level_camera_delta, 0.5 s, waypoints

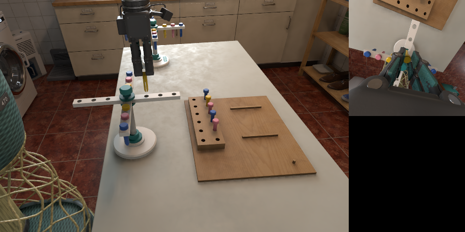R -89 297 594, 1 100 0, 10 0 -99, 17. Base. Camera 573, -2 62 79, 100 2 0

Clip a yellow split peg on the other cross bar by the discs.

R499510497500500500483 B501500500
